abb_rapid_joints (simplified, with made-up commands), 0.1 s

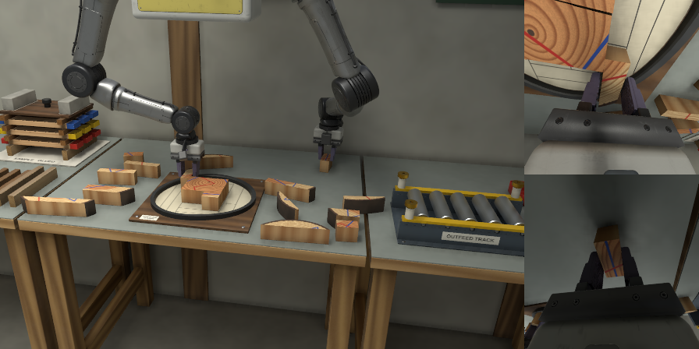R joints -8 31 -18 86 28 -70 24, 317 -357 851, 0 0 -100, -17 -99 0, 30. L joints 4 28 -90 103 4 -75 -92, 72 74 856, 0 -1 -100, 2 100 -1, 34. Torso joints 631. Base. Camera -1248 -352 1454, 91 13 -40, 15 -99 2
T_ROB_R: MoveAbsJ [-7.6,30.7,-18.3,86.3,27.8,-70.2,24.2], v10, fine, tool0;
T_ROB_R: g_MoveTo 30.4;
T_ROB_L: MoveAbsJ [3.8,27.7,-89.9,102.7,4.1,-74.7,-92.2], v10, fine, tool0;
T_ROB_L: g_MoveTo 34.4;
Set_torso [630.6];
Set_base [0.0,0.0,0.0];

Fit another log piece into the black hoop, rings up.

T_ROB_R: MoveAbsJ [-7.8,31.0,-18.1,87.1,27.9,-70.8,24.5], v40, fine, tool0;
T_ROB_R: g_MoveTo 22.2;
T_ROB_L: MoveAbsJ [3.8,28.1,-89.9,104.0,4.1,-75.6,-92.1], v60, fine, tool0;
T_ROB_L: g_MoveTo 42.4;
Set_base [0.0,-0.1,0.0];
